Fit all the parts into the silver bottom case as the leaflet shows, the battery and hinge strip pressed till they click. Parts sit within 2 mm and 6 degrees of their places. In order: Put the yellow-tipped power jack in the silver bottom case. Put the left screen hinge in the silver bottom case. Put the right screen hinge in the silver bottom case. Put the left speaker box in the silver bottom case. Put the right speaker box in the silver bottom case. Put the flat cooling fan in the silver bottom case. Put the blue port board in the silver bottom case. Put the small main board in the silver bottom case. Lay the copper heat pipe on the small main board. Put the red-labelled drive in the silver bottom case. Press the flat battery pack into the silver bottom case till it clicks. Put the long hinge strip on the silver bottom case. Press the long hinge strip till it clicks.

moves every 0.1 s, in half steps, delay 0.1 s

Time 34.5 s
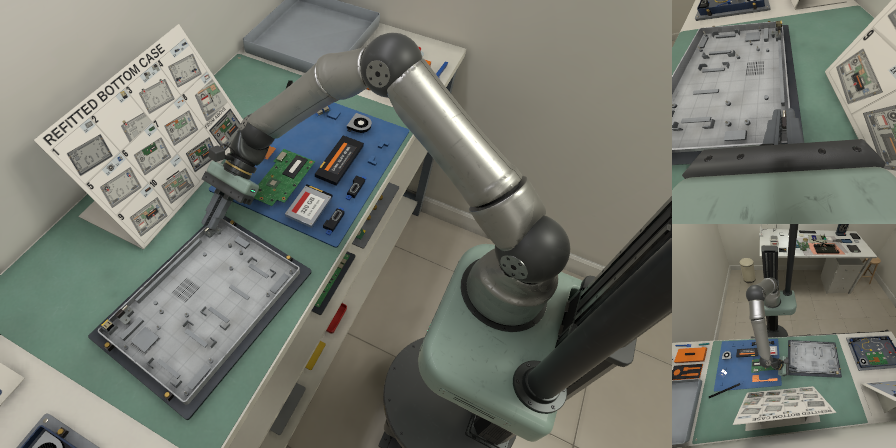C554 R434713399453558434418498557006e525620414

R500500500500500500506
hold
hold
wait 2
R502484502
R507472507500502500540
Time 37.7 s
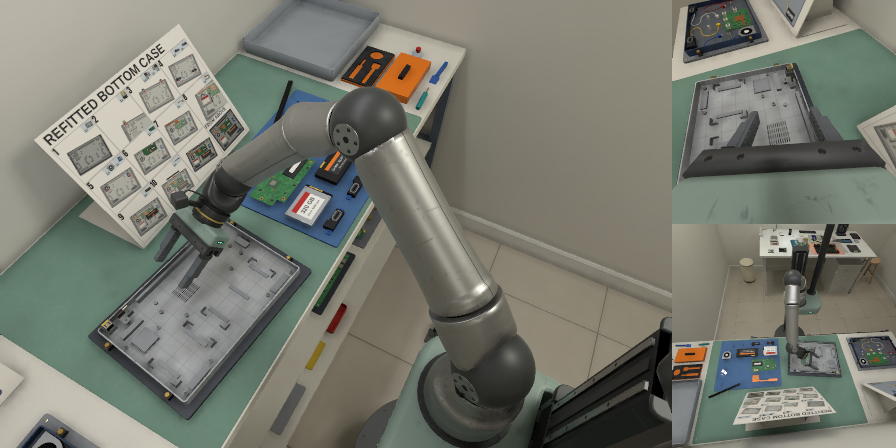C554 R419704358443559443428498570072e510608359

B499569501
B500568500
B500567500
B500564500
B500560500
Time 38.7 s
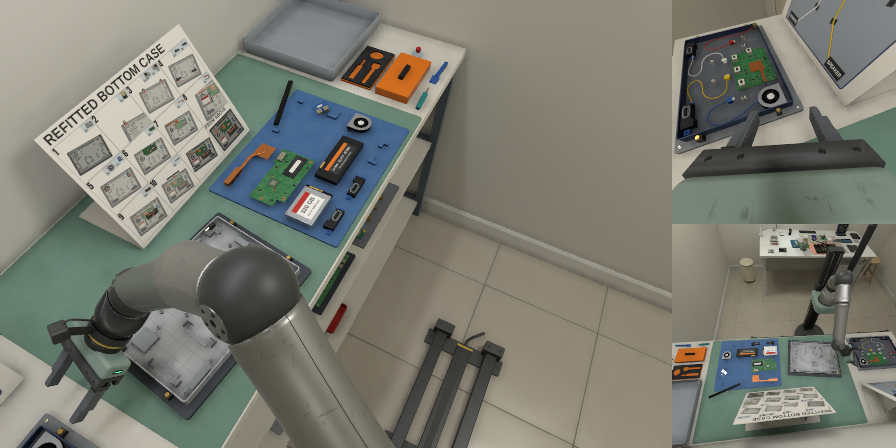C554 R388704299443559443428498570072e480608301

B500525500
B499518500
B500510500
hold
hold
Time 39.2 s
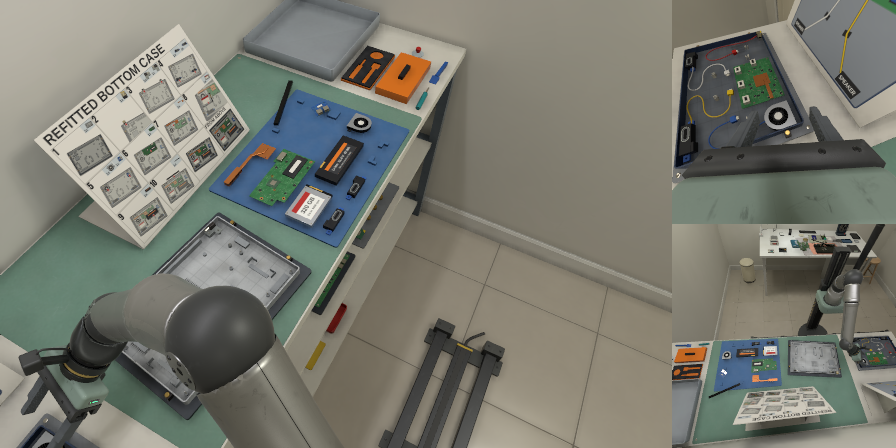C554 R385705293443559443428498570072e476608293

hold
hold
R512498512500504500500
R528496529500508500500
R545494548500514498500
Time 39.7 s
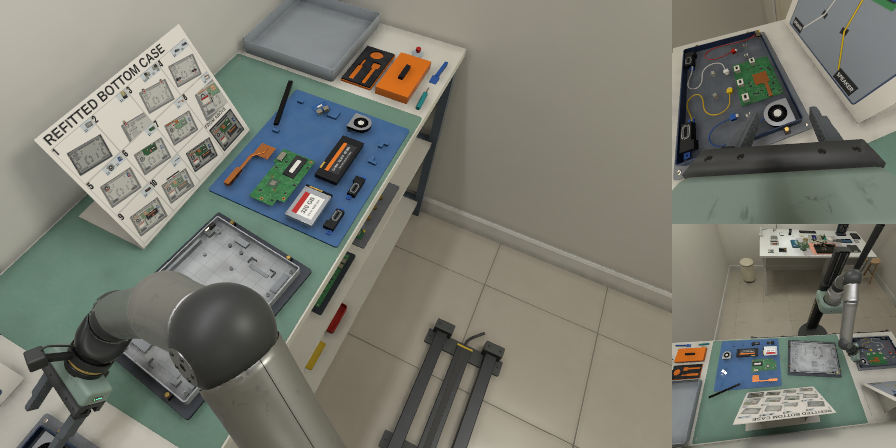C554 R390704297441560446432498573072e478606294

R557492560500520498500
R568492570500522498500
R573494577500522498500
R572494579502524498500
R573496577502524498500
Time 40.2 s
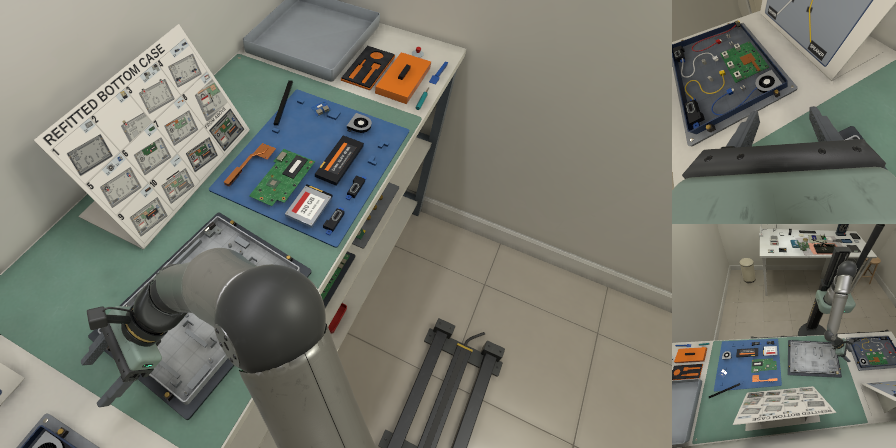C554 R407702315432561459447498585072e491600296

R573496577500524498500
R573498577500524498500
R574498579500524498500
R572498579500524498500
R572500579501524496500
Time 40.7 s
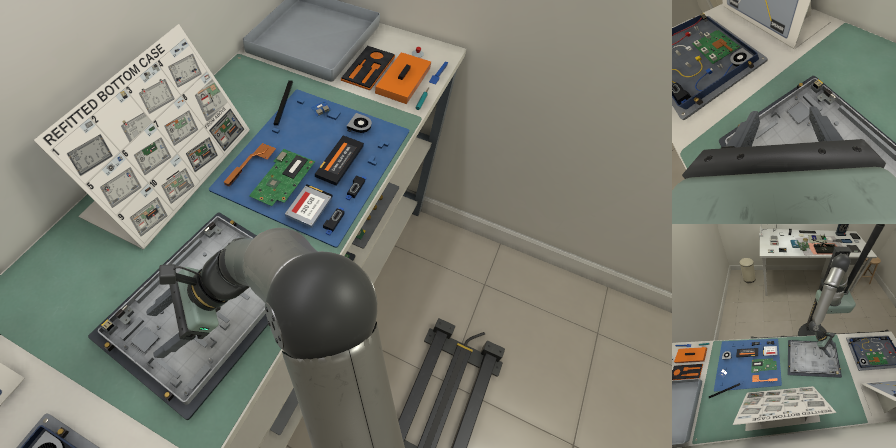C554 R428701337426562476469499595072e502598298

R575500577501524496500
R575500577500524498500
R574502579500524498500
R572502579500524498500
R574502579498524498500
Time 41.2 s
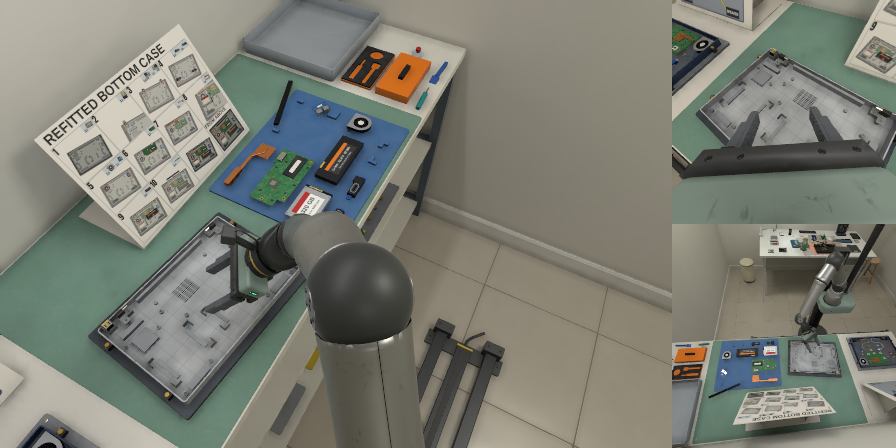C554 R451701361424564496494499600072e510599301

R577504577500524498500
R575506577500524498500
R574506579500524498500
R574506579500526498500
R574508579498526498500
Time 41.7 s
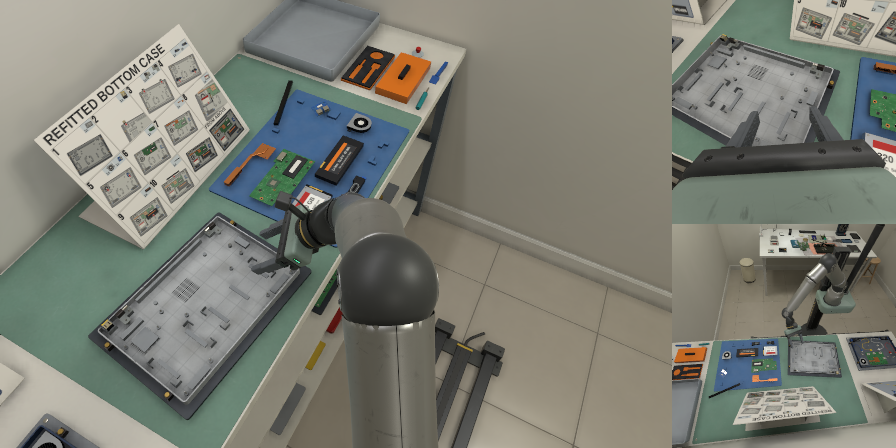C554 R470703380425566511515500599072e517604306

R574508579498524498500
R576512579500524498500
R575514577500526498500
R575518577501526496500
R569520572500522498500
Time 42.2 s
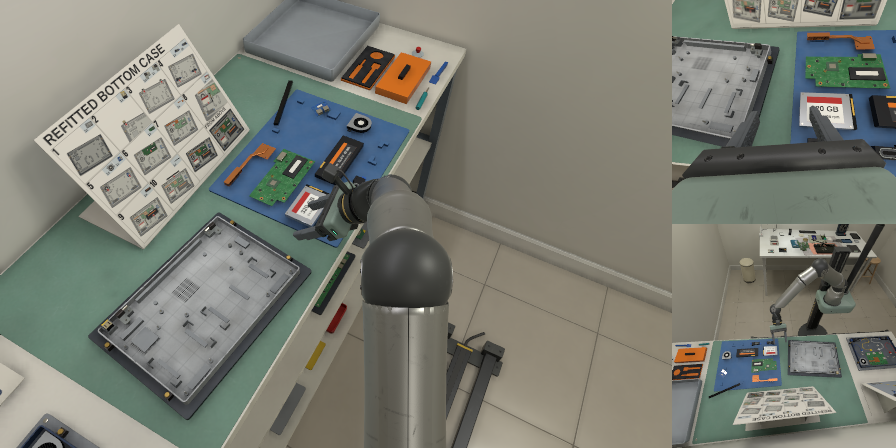C554 R493707404432568529539500592072e523613314

R552524555500518500500
R535528536500512500500
R516522517500506498500
R505514507
R498508500
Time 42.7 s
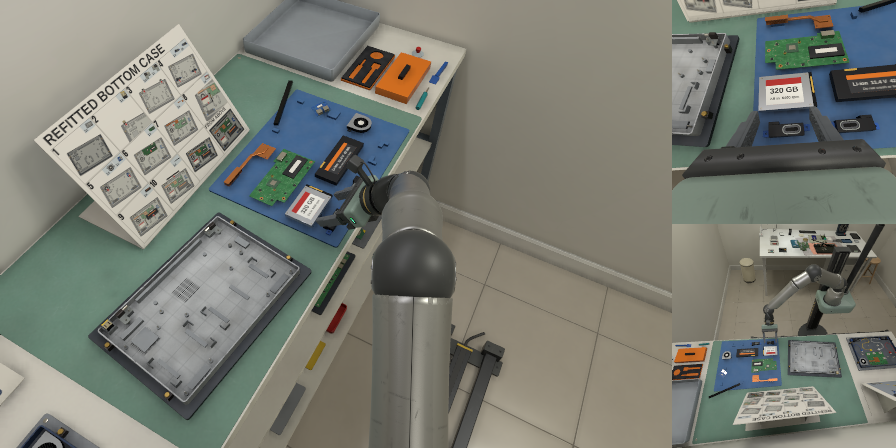C554 R499712411435568534546500589072e525620318

hold
hold
R500500500
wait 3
R500510500
R502520502
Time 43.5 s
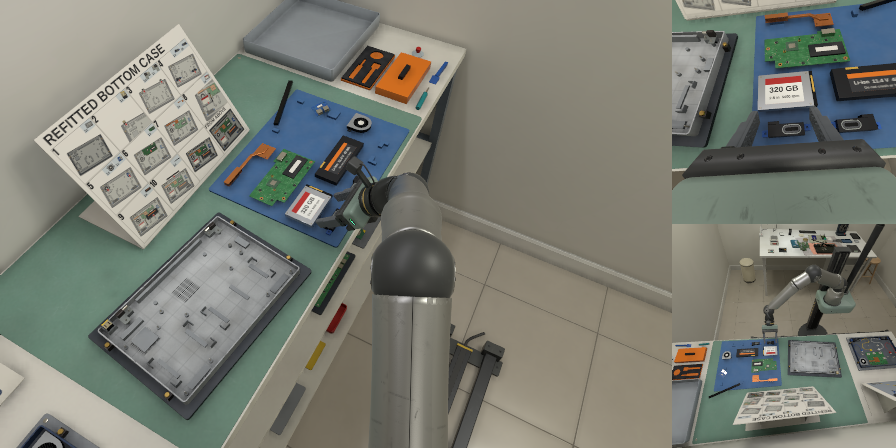C554 R499714411435568534546500589072e526621319

R502522502500500502500
R500518500
R500512500
R500506500
hold
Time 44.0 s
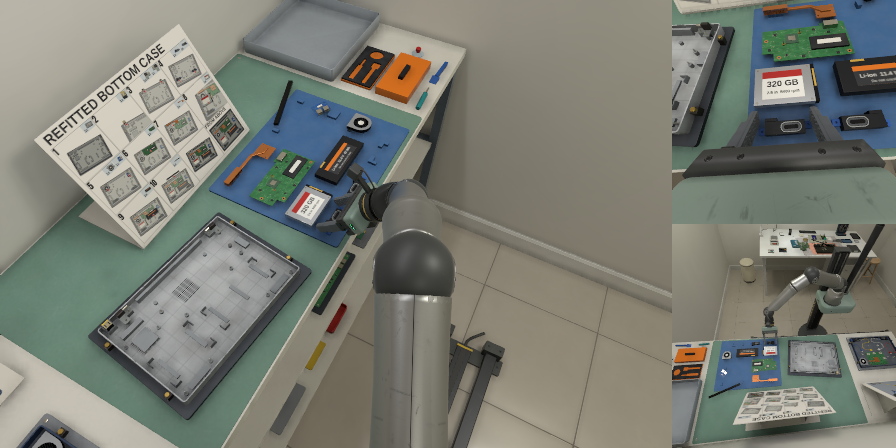C554 R499718411435568534546501589072e526623320

R500502500500500500460
R500502500500500500460
R500500500500500500460
R500500500500500500490
R500500500500500500490
R500500500500500500490
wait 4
R497484495
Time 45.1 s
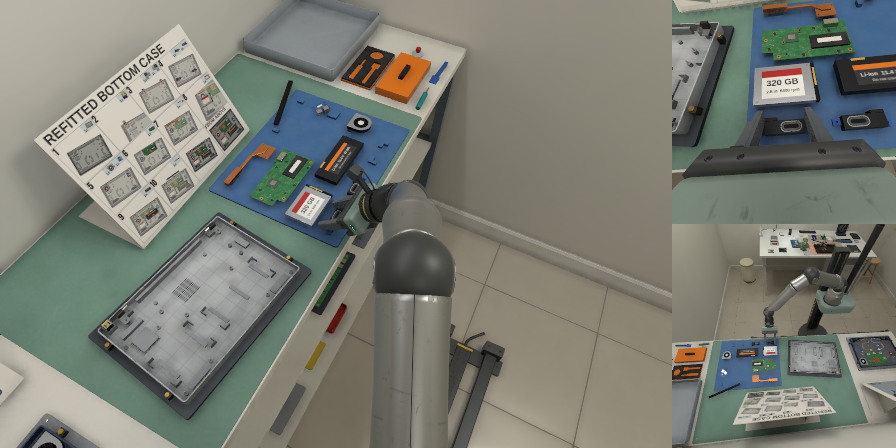C554 R499718411434568534546501589057e526623320

R492466487
R477454464500502498500
R461454441
R447458425500502500500
R442466418
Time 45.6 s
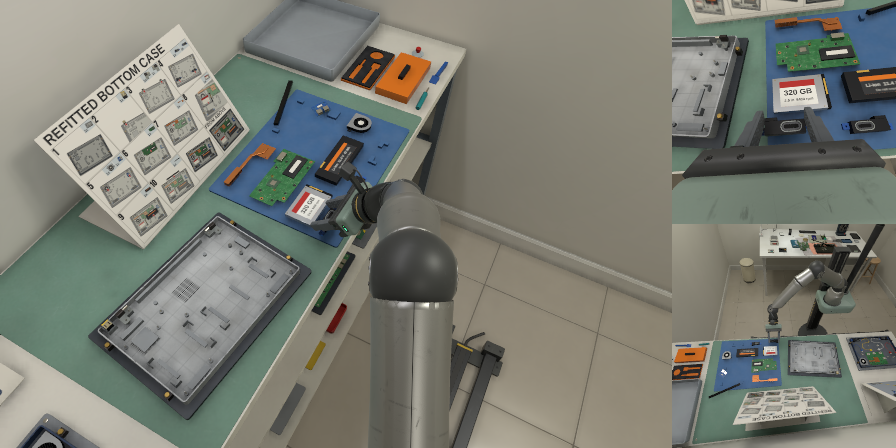C554 R493708401435568535547500588057e523608310

R441474413498502500500
R441478413498504500500
R439482413500504500500
R439486413500502500500
R439490413498502500500
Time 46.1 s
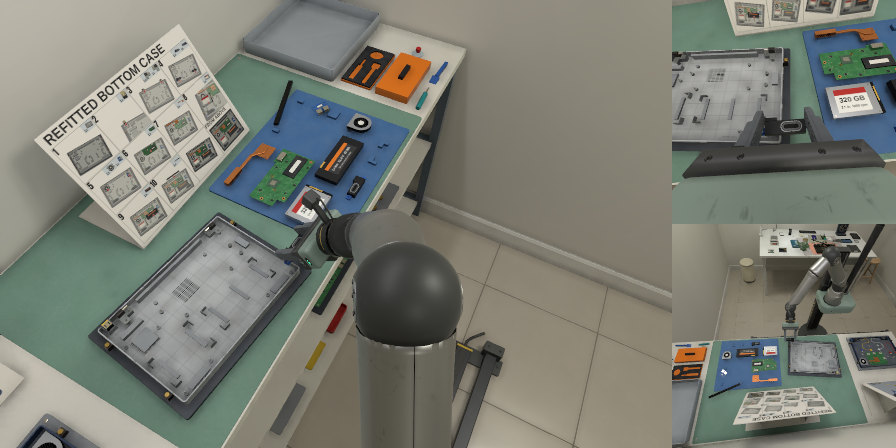C554 R474701375437568537551500586057e517593294

R439492411498504500500
R441494411
R439496411500502500500
R439500413500504500500
R439502411
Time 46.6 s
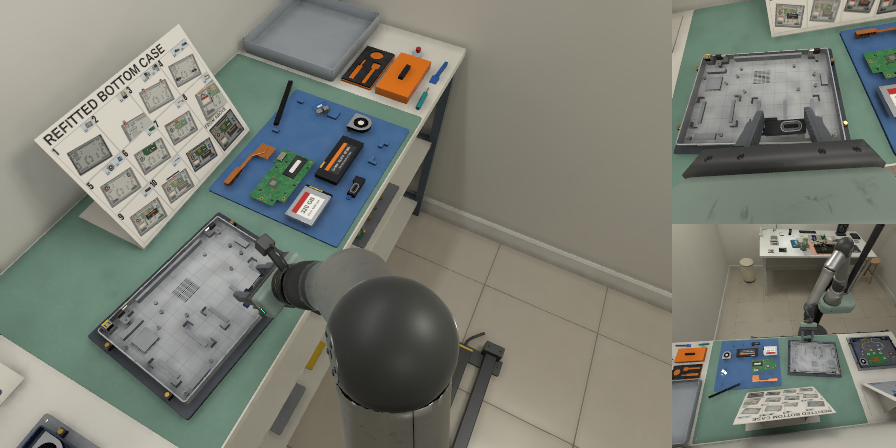C554 R457700350438568539554500584057e511584280

R439506411500502500500
R439512413498504500500
R441522415498504500500
R446530420
R459538441500502500500
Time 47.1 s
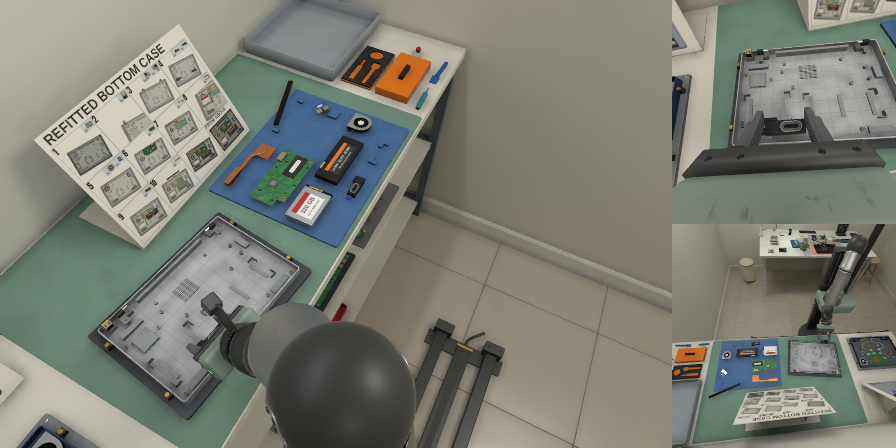C554 R442703329439568540556501583057e500582272

R475540466e459518516
R490530486e475516518
R499516496e486510512
R498508498e495506507
R500504500
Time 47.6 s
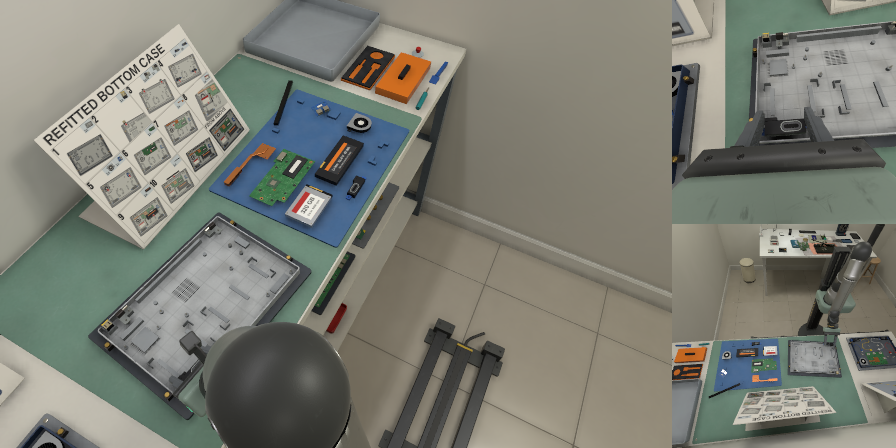C554 R438711322440569541556501583057e493586275

hold
hold
hold
R500504502502502502500
R500510502
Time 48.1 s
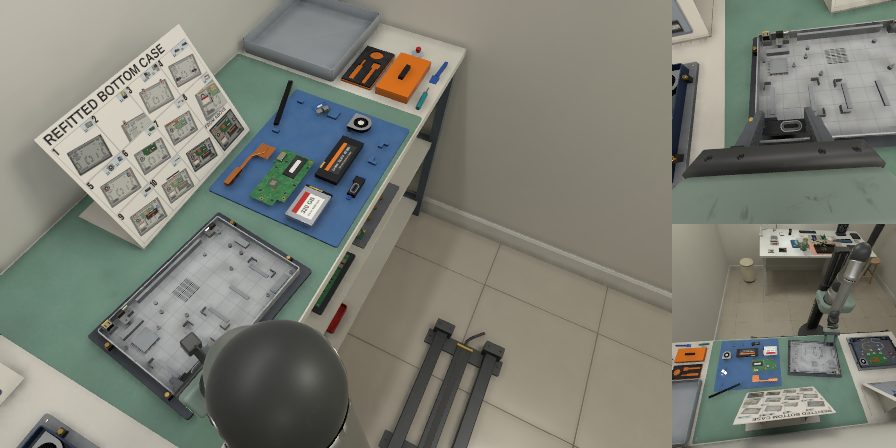C554 R438712322439568541557501582057e492586275

R500512500
R500510500
R500510500
R500510500
R500510500
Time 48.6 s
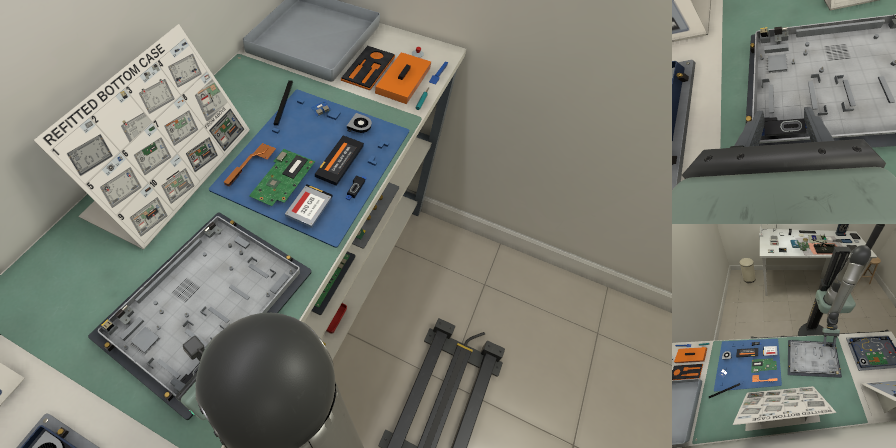C554 R438715322439568542557501582057e490588278

R500508500
hold
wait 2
R500502500500500500510
R500502500500500500506
hold
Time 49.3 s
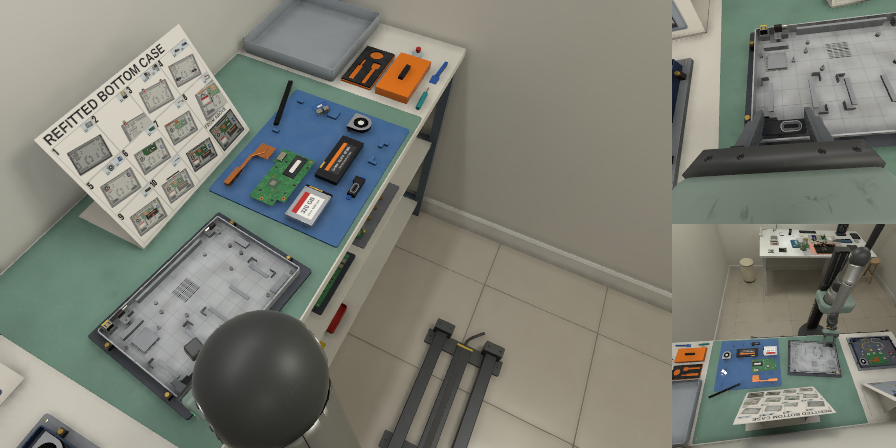C554 R438716322439567542557501582063e489589278

hold
hold
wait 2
R502482502
R507464509500500500509
R525458534
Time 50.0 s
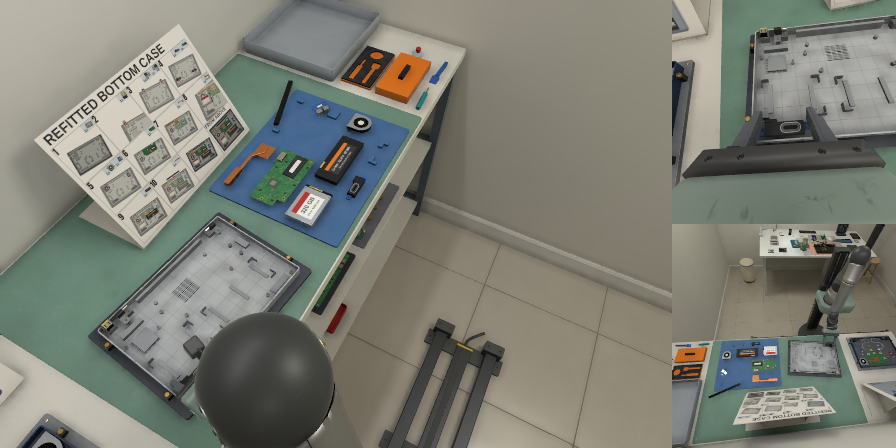C554 R438712323439567542557501582063e493587276

R540460563500498500500
R552466581500496502500
R557476586
R559484589502498500500
R558486590502496500500e549512538
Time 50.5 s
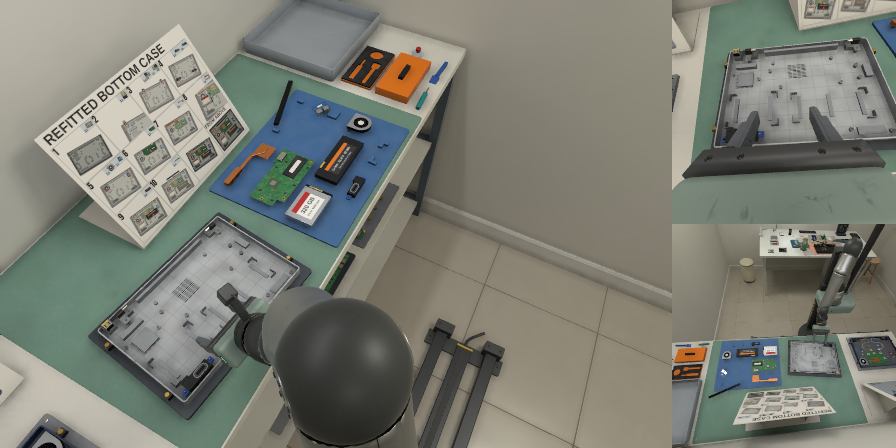C554 R452704344438567541555500583072e507585280

R558488590
R560490591502498502500
R556492590502496502500
R558496590
R560496591500498500500
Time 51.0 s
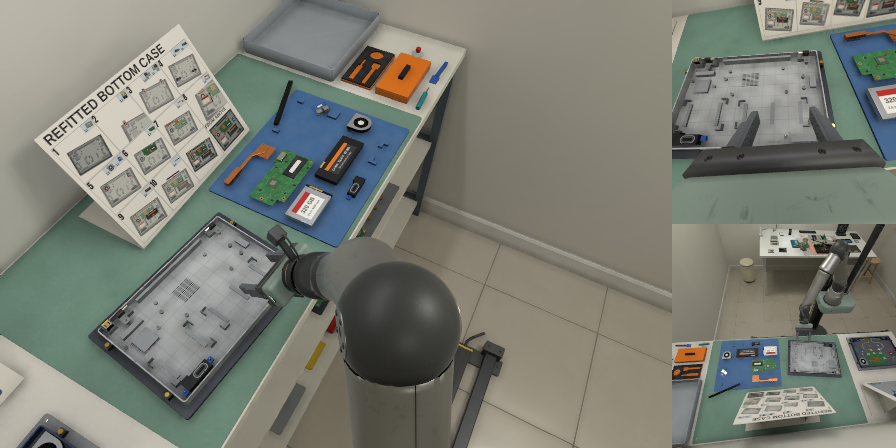C554 R469701369436566539553501585072e517591292

R558496590502496502500
R558500590
R558502590502498500500
R558500590502498500500
R560502593502498502500
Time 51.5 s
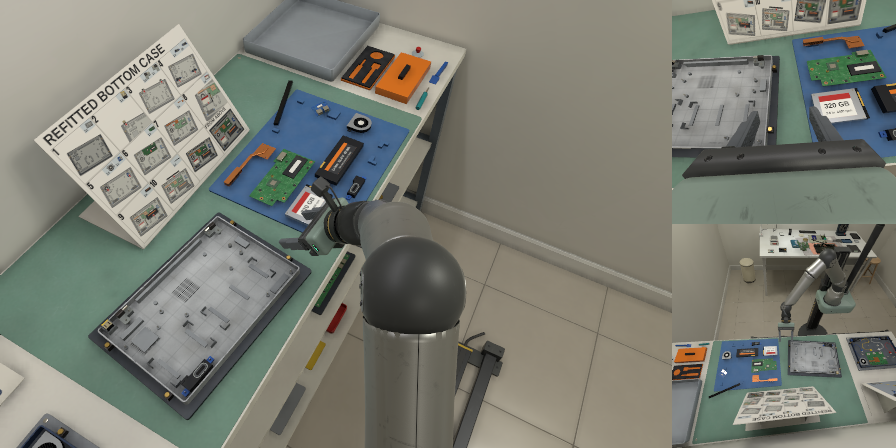C554 R486701395434565538550500586072e522602305

R558506592502496502500
R558508590
R558510590502498500500
R558512592502498502500
R558518592502498502500
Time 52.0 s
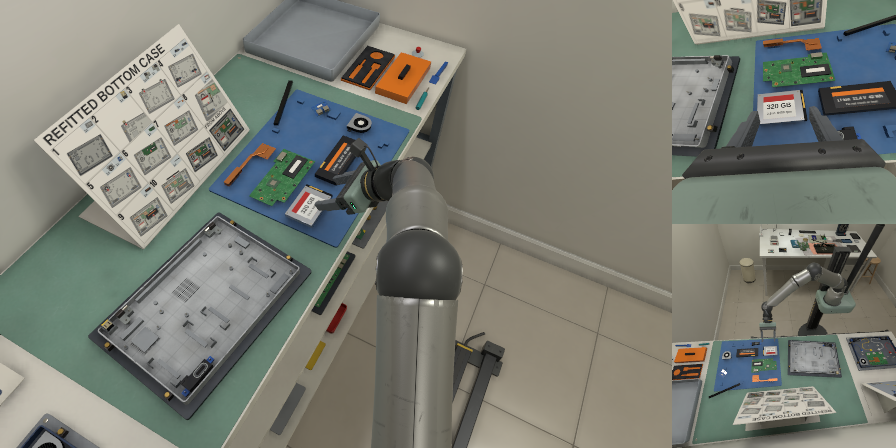C554 R502703420432564536547501588072e528624320

R553524586
R540530565
R527532545504500503500
R513524522
R503516507502500500500
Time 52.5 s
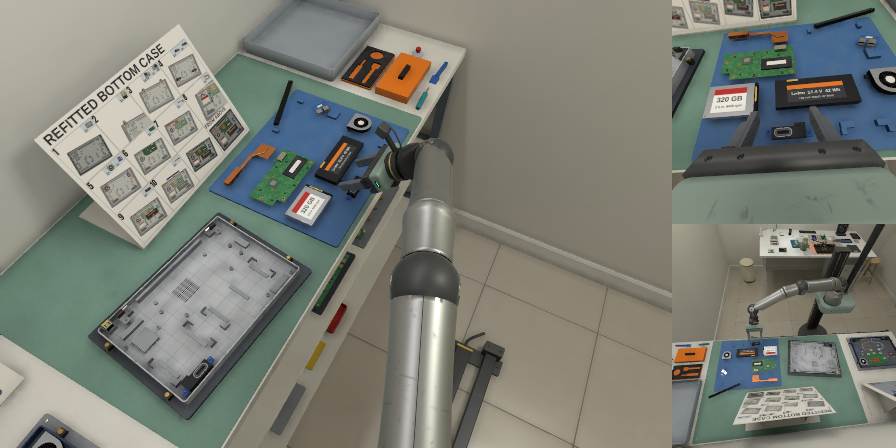C554 R512711435431563535546501589072e535650329

R500506502
R502504502
hold
R500500500
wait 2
R498512500
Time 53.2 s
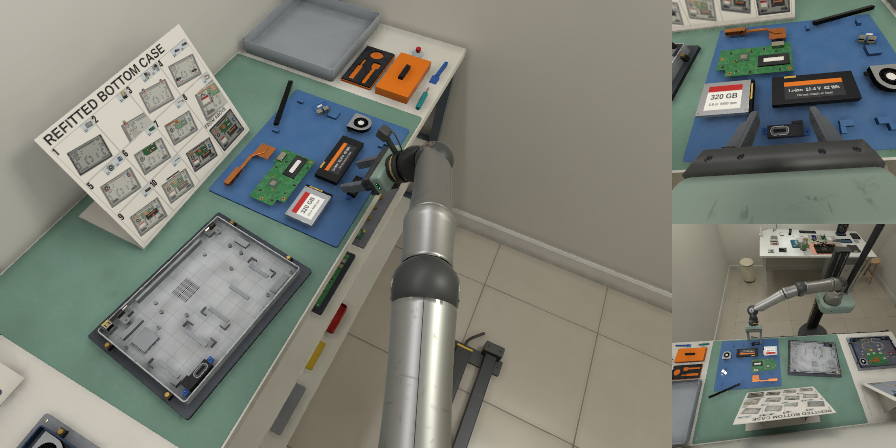C554 R512712435431563536546500589072e535651329

R498522500
R500524500
R500518500
R500512500
R500506500
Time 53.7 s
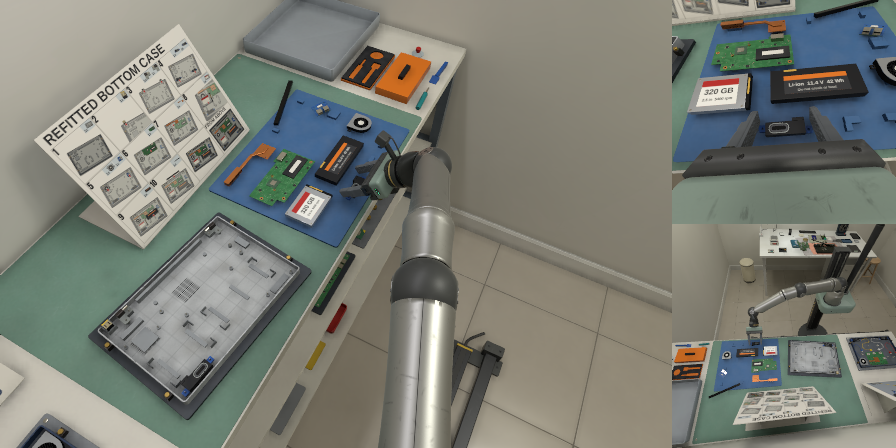C554 R512717435431563536546500589072e535654329

hold
R500502500500500500460
R500502500500500500460
R500500500500500500460
R500500500500500500490
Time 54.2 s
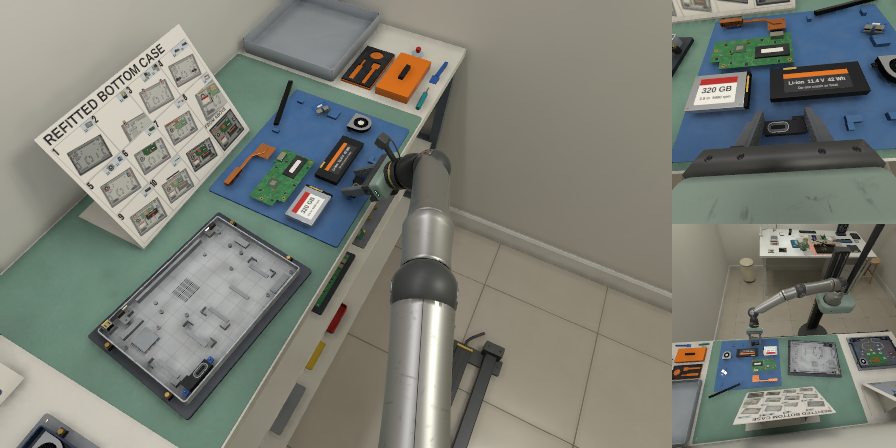C554 R512718435431563536546500589057e535654330

R500500500500500500490
R500500500500500500490
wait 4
R498484498
R493466491
R482452471500502500500
R470448449
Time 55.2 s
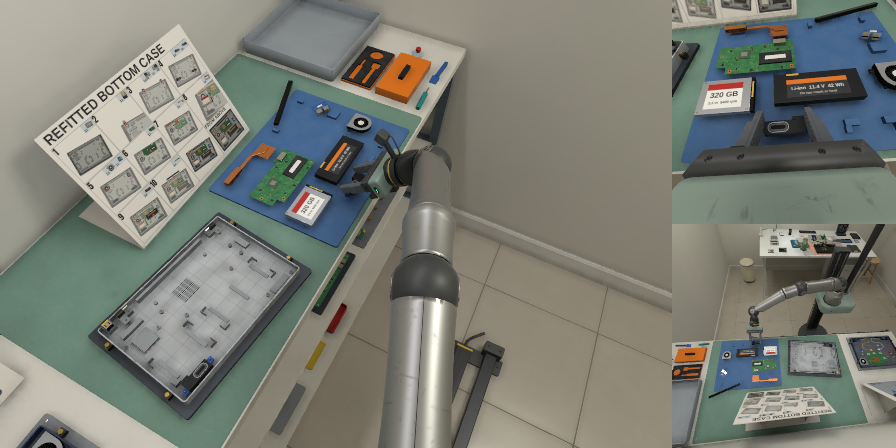C554 R510712433431562537547500588057e534644328

R457450430498504500500
R450462421498504500500
R449472417498504500500
R447478414498504500500
R445484412
